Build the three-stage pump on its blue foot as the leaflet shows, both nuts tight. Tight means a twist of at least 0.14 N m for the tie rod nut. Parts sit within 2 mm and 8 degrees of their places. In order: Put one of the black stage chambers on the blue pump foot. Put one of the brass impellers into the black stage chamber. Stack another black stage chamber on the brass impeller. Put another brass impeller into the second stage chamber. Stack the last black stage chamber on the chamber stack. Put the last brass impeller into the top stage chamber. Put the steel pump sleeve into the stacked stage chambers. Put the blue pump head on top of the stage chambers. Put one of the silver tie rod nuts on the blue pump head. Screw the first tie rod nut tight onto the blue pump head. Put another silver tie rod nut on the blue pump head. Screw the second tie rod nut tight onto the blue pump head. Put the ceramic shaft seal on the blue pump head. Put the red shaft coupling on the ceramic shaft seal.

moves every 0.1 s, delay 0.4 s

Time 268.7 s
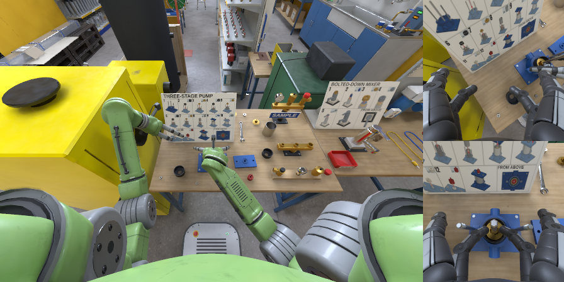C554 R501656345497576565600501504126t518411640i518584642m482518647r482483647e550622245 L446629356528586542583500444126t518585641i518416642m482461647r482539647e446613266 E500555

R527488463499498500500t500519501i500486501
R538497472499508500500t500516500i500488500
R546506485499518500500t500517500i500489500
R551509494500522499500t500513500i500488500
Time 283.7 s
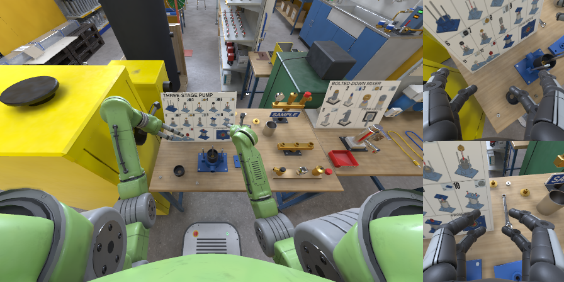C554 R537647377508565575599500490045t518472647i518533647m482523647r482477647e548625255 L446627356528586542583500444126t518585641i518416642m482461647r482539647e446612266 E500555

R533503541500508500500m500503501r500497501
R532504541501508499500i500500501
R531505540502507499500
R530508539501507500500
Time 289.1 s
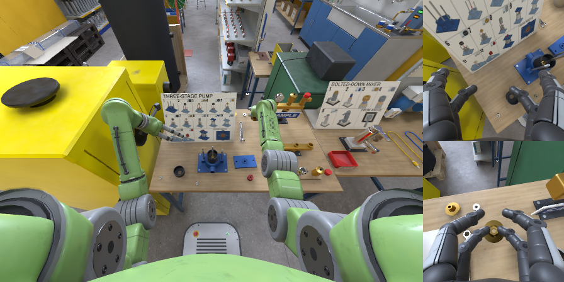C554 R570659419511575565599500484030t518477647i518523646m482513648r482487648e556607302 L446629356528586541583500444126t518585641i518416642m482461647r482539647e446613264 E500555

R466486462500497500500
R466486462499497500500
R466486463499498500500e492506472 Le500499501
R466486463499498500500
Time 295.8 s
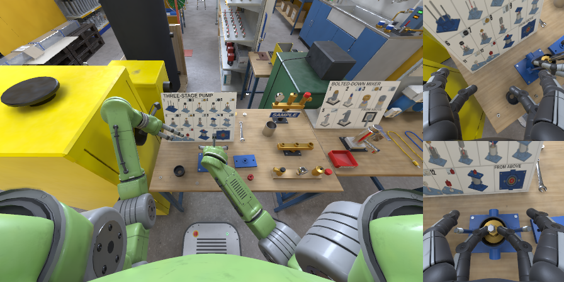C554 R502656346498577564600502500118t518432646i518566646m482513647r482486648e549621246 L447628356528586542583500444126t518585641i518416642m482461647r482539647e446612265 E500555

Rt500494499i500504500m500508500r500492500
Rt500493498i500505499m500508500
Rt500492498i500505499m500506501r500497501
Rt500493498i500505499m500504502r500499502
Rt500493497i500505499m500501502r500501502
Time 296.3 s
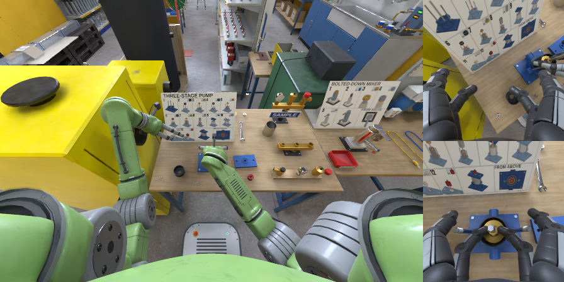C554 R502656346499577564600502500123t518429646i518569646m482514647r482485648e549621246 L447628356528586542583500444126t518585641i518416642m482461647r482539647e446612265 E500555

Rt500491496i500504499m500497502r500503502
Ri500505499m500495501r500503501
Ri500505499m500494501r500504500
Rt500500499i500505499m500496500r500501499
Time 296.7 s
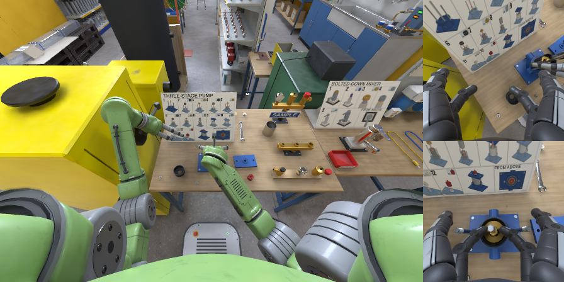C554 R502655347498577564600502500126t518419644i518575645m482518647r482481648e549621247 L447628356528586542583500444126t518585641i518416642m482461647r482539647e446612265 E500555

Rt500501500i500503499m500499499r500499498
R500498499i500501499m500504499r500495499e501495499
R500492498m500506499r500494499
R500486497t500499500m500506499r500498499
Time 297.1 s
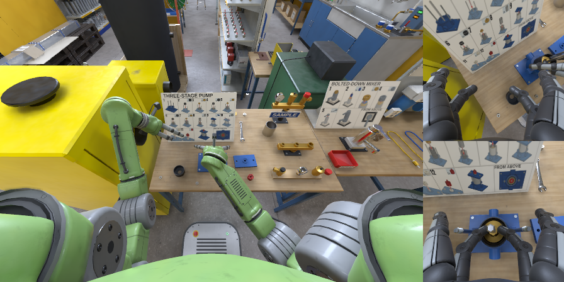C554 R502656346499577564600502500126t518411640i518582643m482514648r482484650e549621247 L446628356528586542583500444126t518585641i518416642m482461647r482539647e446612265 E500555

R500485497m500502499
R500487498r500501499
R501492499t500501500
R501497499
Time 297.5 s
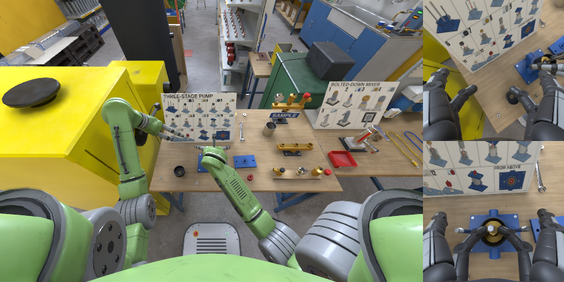C554 R502655346499577564600502500126t518412640i518584642m482516648r482481648e549621246 L446629356528586542582500443126t518585641i518416642m482461647r482539647e446612265 E500555

hold
hold
R501493488500494500500t500520507i500484505m500526500r500475500
R500487477501487500500t500525507i500479505
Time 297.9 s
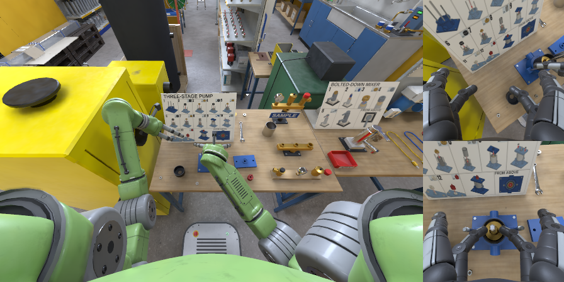C554 R502650346498577564600502500126t518411640i518584642m482518647r482481647e549620247 L446629356528586542583500444126t518585641i518416642m482461647r482539647e446612265 E500555

R493484468501481500500t500525505i500480503r500479499e518501477 Le500499500
R484486463501478500500t500518501i500486501
R471494466502479500500t500516500i500488500
R459502472502482500500t500516500i500488500
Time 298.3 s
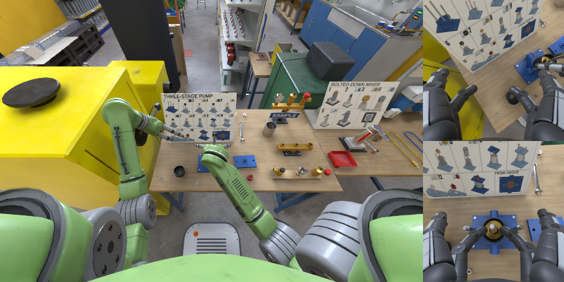C554 R502649344497577563600502503126t518415642i518582643m482522647r482477648e551619245 L447629356528586542583500444126t518585641i518416642m482461647r482539647e446612265 E500555

R453507479502483500500t500506500i500488500
R451508485503483501500t500502500i500489500
R451508494503483502500t500501500i500495500
R452509501502483502500t500503500i500496500
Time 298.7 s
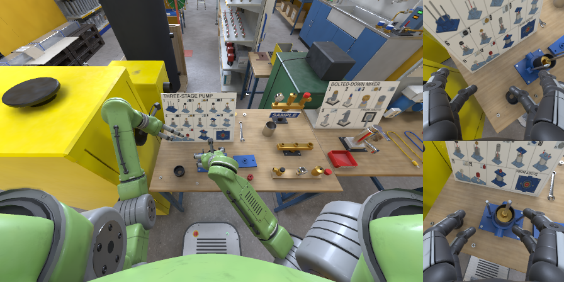C554 R495644330478576562595501532098t518445647i518559647m482543647r482457647e558619237 L446628356528586542583500444126t518585641i518416642m482461647r482539647e446612265 E500555

R455514508502484502500t500499500i500499500m500499500r500501500
R461521511502486502500t500503500i500492500m500493500r500507500
R473528510501490502500t500502500i500499500m500501500r500499500
R485532507501494502500t500504500i500496500m500497500r500503500
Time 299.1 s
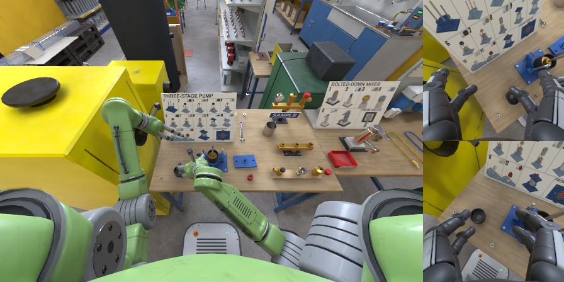C554 R477647323465573558586499552079t518452647i518547647m482544647r482456647e555621241 L447629356528586542583500444126t518585641i518416642m482461647r482539647e446612265 E500555

R495529503t500501500i500502500m500504500r500496500
R500522501i500502500m500502500
R502513500
Rr500499500
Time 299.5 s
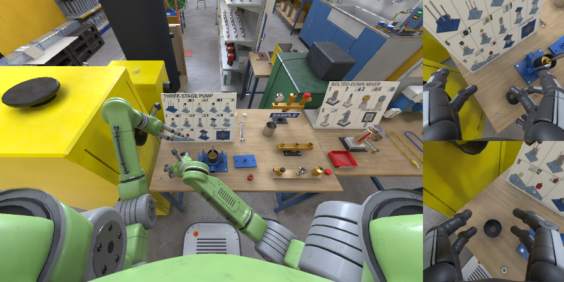C554 R457656327452571551572499569070t518455647i518541647m482540647r482460647e547624248 L447629356528586542583500444126t518585641i518416642m482461647r482539647e446612265 E500555

R500500499500500500500
R500499499
hold
hold
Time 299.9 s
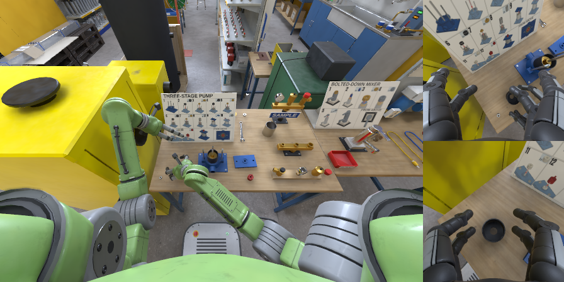C554 R456666329450570550571500571071t518456647i518543647m482543647r482456647e547627248 L446628356528586542583500444126t518585641i518416642m482461647r482539647e446612265 E500555

R501508498
R500517497
R500519498
R501516499
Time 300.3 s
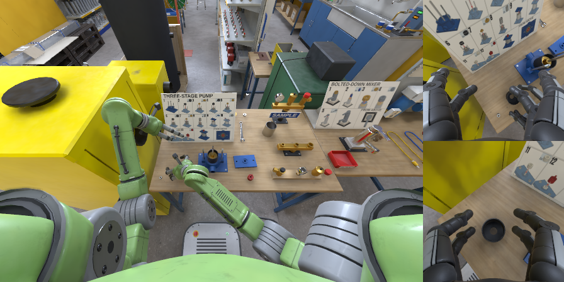C554 R456666329450571550571500571071t518456647i518544647m482543647r482456647e547627248 L447628356528586542583500444126t518585641i518416642m482461647r482539647e446612265 E500555

R501514499
R501514498
R500508499
R501502499
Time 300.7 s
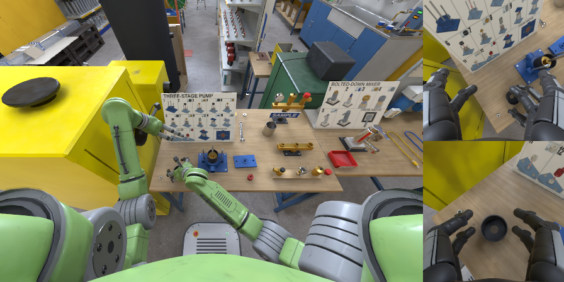C554 R456672328450571550571500571071t518456647i518544647m482543647r482456647e547628248 L446628356528586542583500444126t518585641i518416642m482461647r482539647e446612265 E500555

hold
hold
Rt500489500i500510500m500491500r500509500
Rt500494502i500507501m500489500r500511500
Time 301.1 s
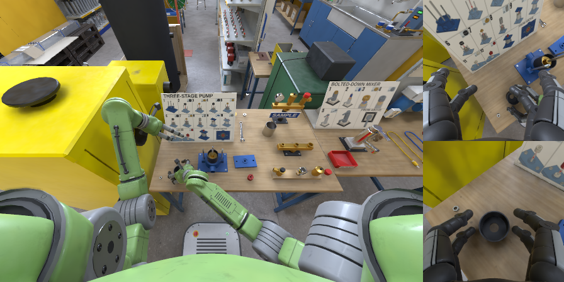C554 R456677328450571550570500571071t518456647i518544647m482543647r482456647e547629248 L447628356528586542583500444126t518585641i518416642m482461647r482539647e446612265 E500555

Rt500489500i500513499
Rt500491500i500511499
Rt500489499i500511499m500497499r500504500
Rt500492500i500508500m500495499r500506500
Rt500493499i500506499m500493498r500508499
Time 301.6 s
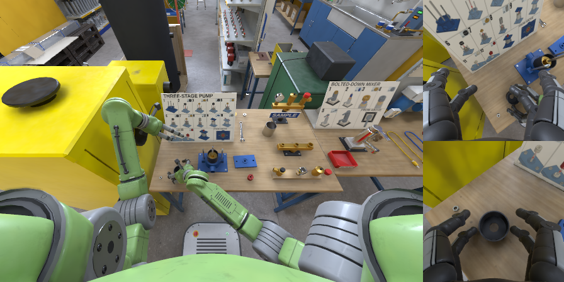C554 R456677328450571550571500571084t518449647i518550647m482537647r482462647e547629248 L447628356528586542583500444126t518585641i518416642m482461647r482539647e446612265 E500555

Rt500493500i500506500m500492499r500510499
Rt500493499i500506499m500491498r500511498
Rt500494500m500490499r500512498
hold
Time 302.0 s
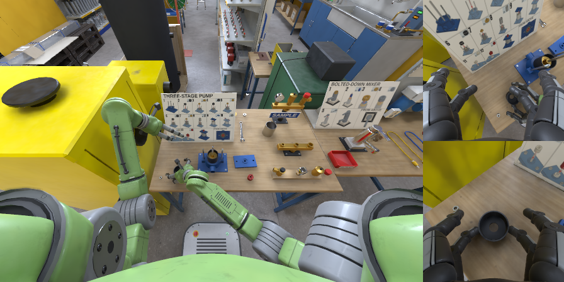C554 R456677328450571550571500571107t518438647i518562646m482535647r482465647e547629248 L447628356528586542583500444126t518585641i518416642m482461647r482539647e446612265 E500555

hold
R500487499
R500474499
R500463499500502500500
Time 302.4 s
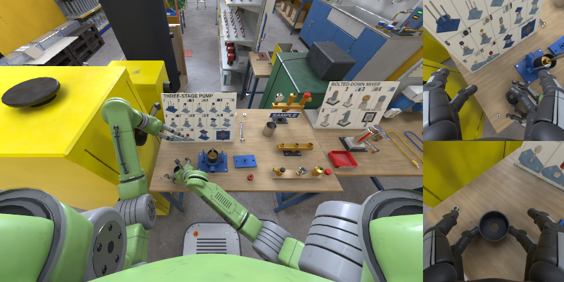C554 R456677328450571550571500571123t518429647i518568645m482534647r482467647e547629248 L447628356528586542583500444126t518585641i518416642m482461647r482539647e446612265 E500555

R501457499499503500500
R501451499500505500500
R503451500500507500500
R511453503500510500500
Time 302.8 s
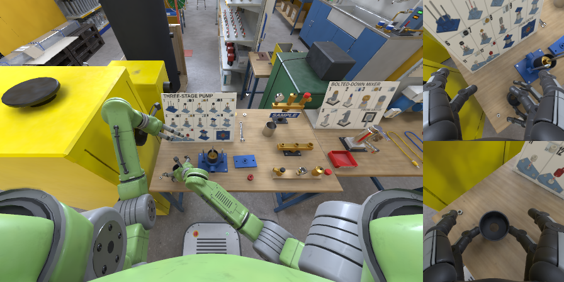C554 R456670328450570550571500571125t518428647i518569645m482535647r482467647e547628248 L447628356528586542583500444126t518585641i518416642m482461647r482539647e446612265 E500555

R520457506500512500500
R530465509500516500500
R539474511500518500500
R543481512500519500500
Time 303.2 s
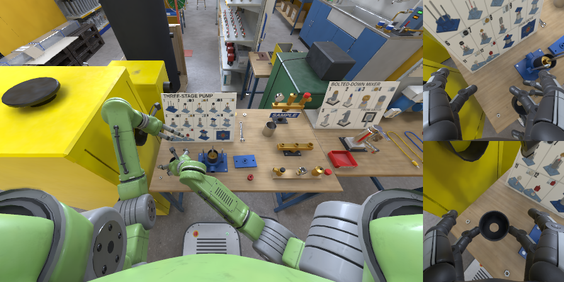C554 R457649328454570554577500564125t518428647i518569645m482534647r482467647e546623249 L447628356528586542583500444126t518585641i518416642m482461647r482539647e446612265 E500555

R545486514500520499500
R545488514500520499500
R545489514501520499500
R543489513501519500500e500503501 Le500499500
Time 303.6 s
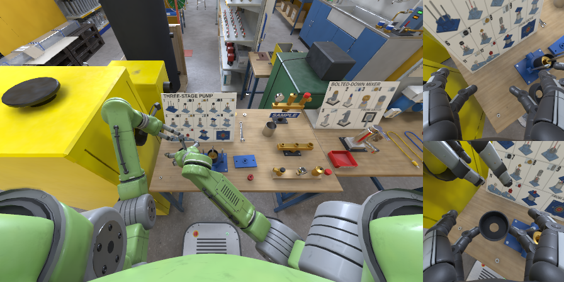C554 R471636333467570563589501545125t518428647i518569645m482535647r482467647e547619248 L447628356529586542583500444126t518585641i518416642m482461647r482539647e446612265 E500555

R538491512500517500500e497504502
R529495509500513499500e498502502
R519500506500509499500e499500500
R510502502e500501499
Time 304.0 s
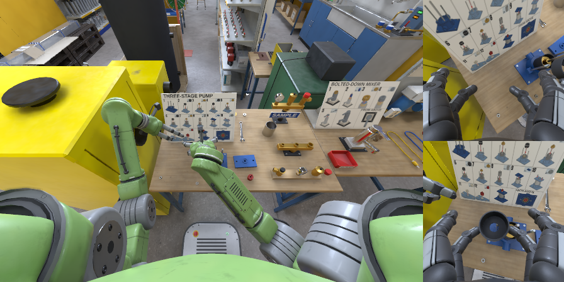C554 R490631340487570570598501518125t518428647i518569645m482535647r482467647e549617246 L446628356528586542583500444126t518585641i518416642m482461647r482539647e446612265 E500555

Re500501499
hold
hold
hold
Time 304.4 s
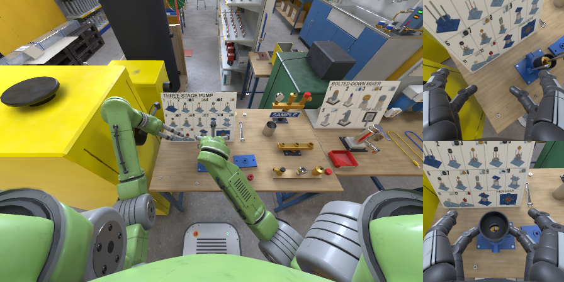C554 R501629344498570571600501502125t518428647i518569645m482535647r482467647e549618247 L446628356528586542583500444126t518585641i518416642m482461647r482539647e446611265 E500555

R501508498502501500500e505498495
R501517498503501500500
R502524498
R501527498
R501528499
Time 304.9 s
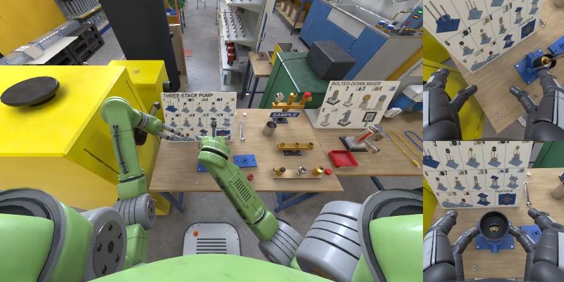C554 R502629344499570572600501501125t518428647i518569645m482535647r482467647e549618247 L446628356528586542583500444126t518585641i518416642m482461647r482539647e446611265 E500555

R500527499
R500523499
R500517498501500500500
R500509498
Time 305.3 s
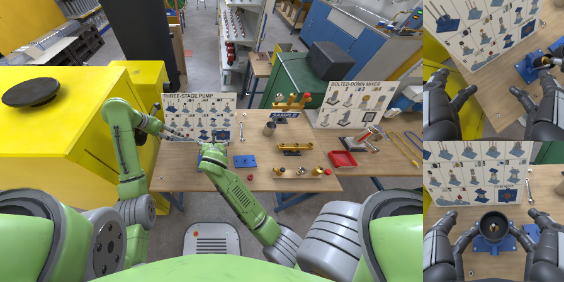C554 R502639343500568573600500500125t518428647i518569645m482535647r482467647e552620244 L446628356528586542583500444126t518585641i518416642m482461647r482539647e446611265 E500555

hold
hold
hold
hold
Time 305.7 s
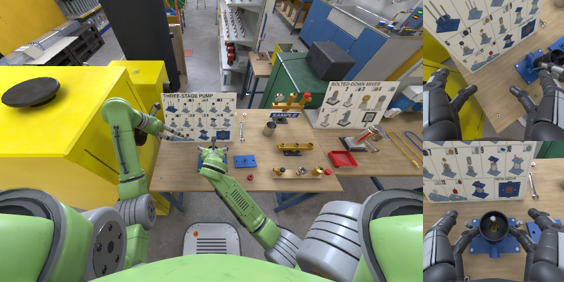C554 R502650343500568573600500500125t518428647i518569645m482535647r482467647e553623242 L447628356528586542583500444126t518585641i518416642m482461647r482539647e446611265 E500555

hold
R501499499
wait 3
R500501500496499500500
R500501500493499500500
R500501500495499500500
R500502500
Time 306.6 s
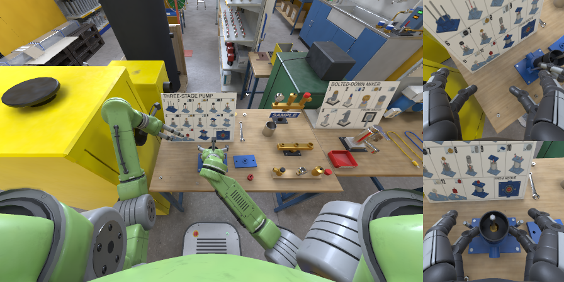C554 R502650343500568573600500500125t518428647i518569645m482535647r482467647e554623242 L446628356528586542583500444126t518585641i518416642m482461647r482539647e446611265 E500555

hold
hold
R500500499501500500500
R500501498503500500500
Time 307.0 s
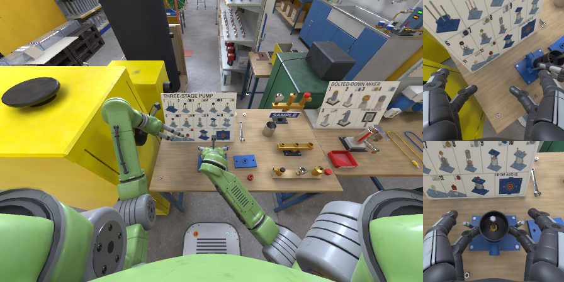C554 R502651343499572569600500501125t518428647i518569645m482535647r482467647e552622243 L446628356528586542583500444126t518585641i518416642m482461647r482539647e446611265 E500555

R500502498504500500500
R501502498503500500500
hold
hold
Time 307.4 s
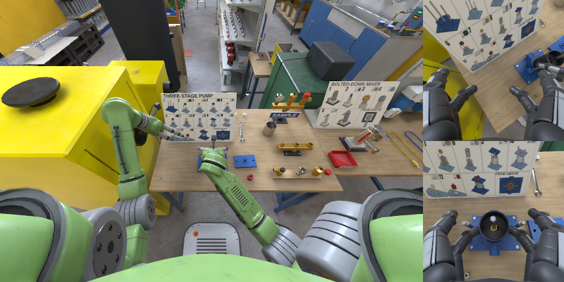C554 R502651344499572569600500502125t518428647i518569645m482535647r482467647e552622243 L446628356528586542583500444126t518585641i518416642m482461647r482539647e446611265 E500555

hold
Rt500491497i500504500m500509500r500491500
Rm500513500r500488500
Rt500491497i500504500m500513500r500487500
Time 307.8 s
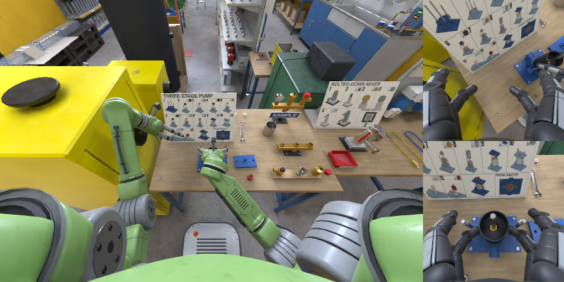C554 R502652343499570572600500502125t518428647i518569645m482535647r482467647e553623242 L446628356528586542583500444126t518585641i518416642m482461647r482539647e446611265 E500555

Rt500492496i500504499m500507499r500494499
R501499499501500500500t500492496i500505499r500501500
Ri500505499m500503500r500504500
Rt500498499i500505499m500501501r500508501
Rt500501500i500505498m500499501r500504500
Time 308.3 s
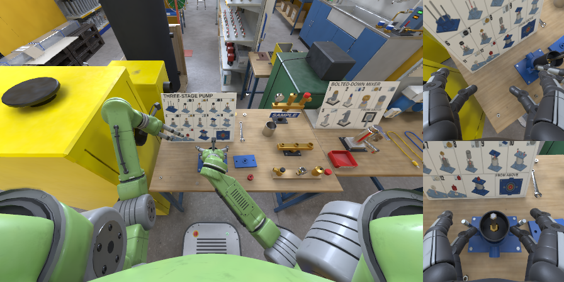C554 R502652343499570572600500502126t518419644i518573645m482541647r482459647e553623242 L447628356528586542583500444126t518585641i518416642m482461647r482539647e446611265 E500555

Ri500505498m500497502r500501500
Rt500502500m500495501
Rt500502501m500495501
Rm500496500r500499500
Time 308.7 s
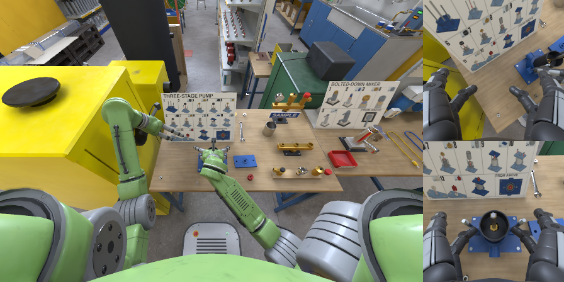C554 R502652343499569572600500501126t518412640i518579644m482542646r482461647e553623242 L447628356528586542583500444126t518585641i518416642m482461647r482539647e446611265 E500555

R500498497m500501499r500499500 L499497499500499500500
R500490490500498500500t500499500m500503499 L493488502503497498500
R501481481500495500500m500504499r500499500 L486476506507494496500
R502472476499487500500r500499500 L480465509511491495500
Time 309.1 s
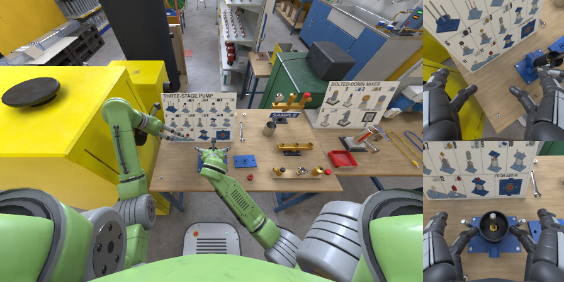C554 R502652343499569572600500501126t518414641i518584642m482538648r482463647e553623242 L446628356528586542583500444126t518585641i518416642m482461647r482539647e446611265 E500555

R505468479499481500500 L476459511513489494500
R518473502497485500500m500501500 L475458512514489493500
R532482527495492499500 L477460512513490493500
R542488539494497498500 L481469510510492495500
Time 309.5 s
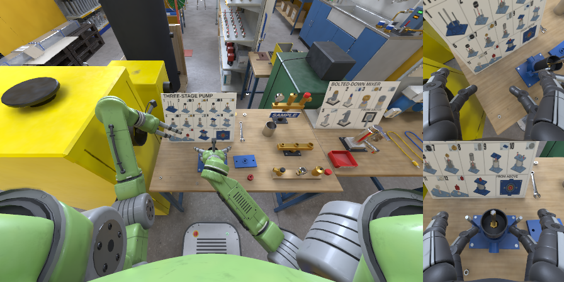C554 R502648339496569572600500505126t518414641i518584642m482539647r482462647e556622239 L443623358529583547585500447126t518585641i518416642m482461647r482539647e445610265 E500555

R549491539493499498500 L486479508507494497500
R555491535493500498500 L493489504504496498500
R558491530494500498500
R559491524494500498500 L501498498
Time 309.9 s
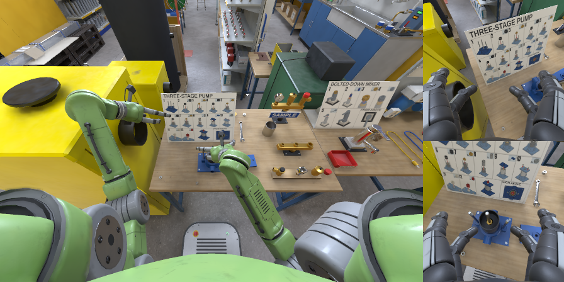C554 R506638338482571568597501524126t518414641i518584642m482540647r482461647e556618236 L434608363528572564592500460126t518585641i518416642m482461647r482539647e441608267 E500555

R559491519494501498500 L501499498501500501500
R557491516494501497500
R555492512494500497500
R547492499495500498500 L500499499
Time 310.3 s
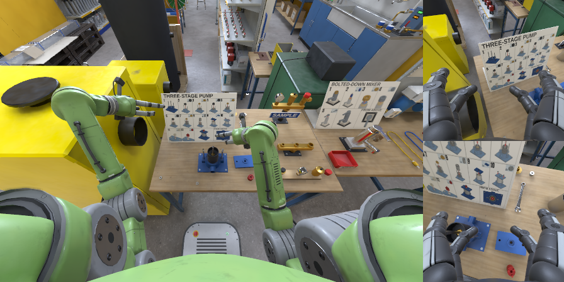C554 R531634356483579559596501527126t518414641i518584642m482540647r482461647e550615248 L429600366526564572594499467126t518585641i518416642m482461647r482539647e440607267 E500555

R538492486495501498500e505494504 Le495512511
R526494482496501498500
R517496486497500498500
R508498492
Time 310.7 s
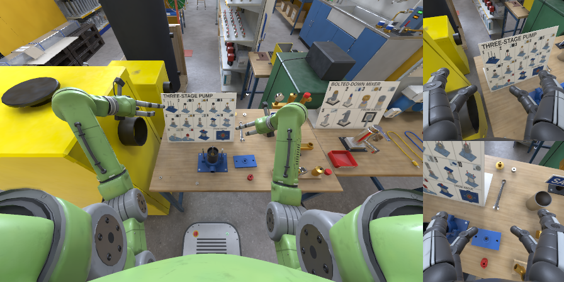C554 R556631363485585551596501527126t518414641i518584642m482540647r482461647e553609262 L429600366525564572594500467126t518585641i518416642m482461647r482539647e440608267 E500555

hold
R500499499
hold
B501500500
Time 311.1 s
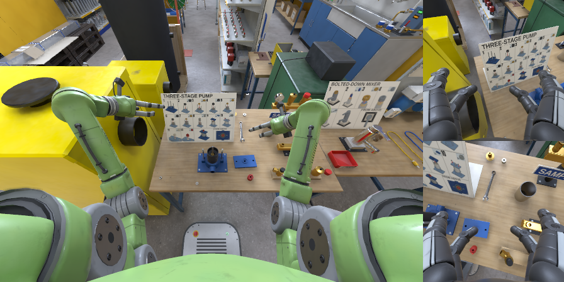C554 R569629358487588546596500527126t518414641i518584642m482540647r482461647e556607263 L429600366525564573594500467126t518585641i518416642m482461647r482539647e439611269 E500555

B506496500
B516490500
B528483500
B538477500
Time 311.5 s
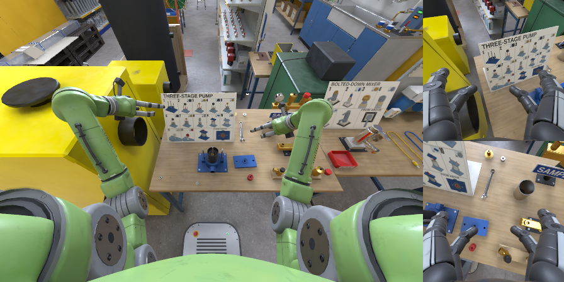C554 R569628357487588545596500527126t518414641i518584642m482540647r482461647e556607263 L429600366525564572594500467126t518585641i518416642m482461647r482539647e439611269 E500555

B545473500
B550470499
B551470499
R499499498 B548471500
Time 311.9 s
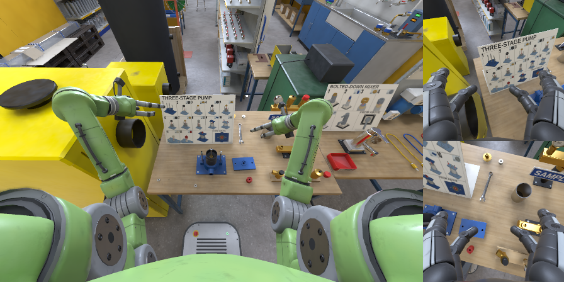C554 R570627358488588546596499527126t518414641i518584642m482540647r482461647e558607266 L429599367526563573594500467126t518585641i518416642m482461647r482539647e441611272 E500555

B543474500
B536478500
B526485500
B515491500
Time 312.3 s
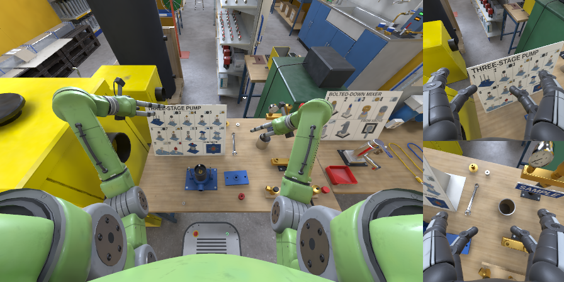C554 R569629357487588545596500527126t518414641i518584642m482540647r482461647e555607262 L429600366525564572594500467126t518585641i518416642m482461647r482539647e438611268 E500555

hold
hold
hold
hold
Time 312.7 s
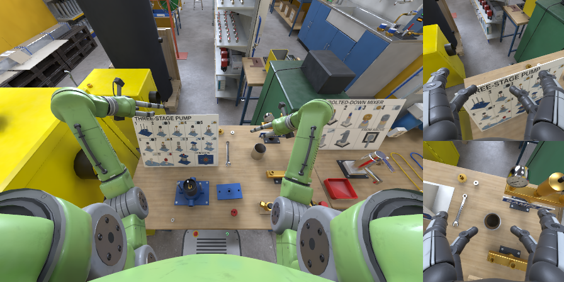C555 R569629356487588545596500527126t518414641i518584642m482540647r482461647e555607261 L428600365525564572594500467126t518585641i518416642m482461647r482539647e438611267 E500555

hold
hold
hold
hold
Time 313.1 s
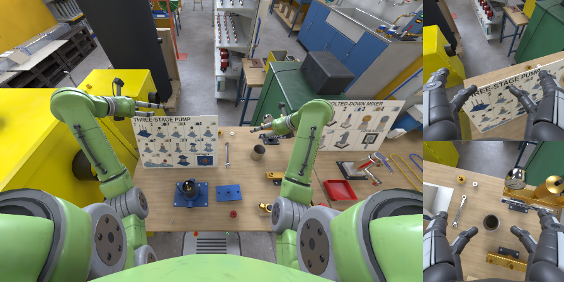C554 R569628357488588546596500527126t518414641i518584642m482540647r482461647e556607263 L429599365525564573594500467126t518585641i518416642m482461647r482539647e439611269 E500555

hold
hold
R499493488
R496490480501498500500e498509491 Le500499501
